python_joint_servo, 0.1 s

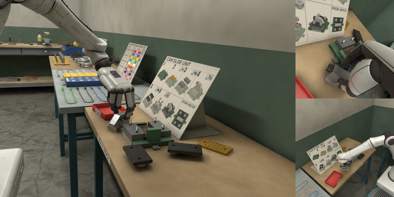R joints -46 24 97 -63 87 94, 531 295 54, -1 -1 -100, 54 -84 0, 23, tips 21 46 176, 34 90 178, 9 91 178, -14 60 79, -31 60 72. Torso joints 457. Base. Camera 316 -655 389, 32 91 -26, 95 -32 4
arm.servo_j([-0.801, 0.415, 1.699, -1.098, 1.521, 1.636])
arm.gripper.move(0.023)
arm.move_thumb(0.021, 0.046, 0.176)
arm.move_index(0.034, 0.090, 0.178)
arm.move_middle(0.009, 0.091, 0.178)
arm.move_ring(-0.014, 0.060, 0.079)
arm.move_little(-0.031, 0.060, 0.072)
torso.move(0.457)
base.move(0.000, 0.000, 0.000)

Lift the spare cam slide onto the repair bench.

arm.servo_j([-0.800, 0.414, 1.704, -1.094, 1.512, 1.638])
arm.gripper.move(0.008)
arm.move_thumb(0.027, 0.087, 0.157)
arm.move_index(0.030, 0.067, 0.169)
arm.move_middle(0.008, 0.069, 0.168)
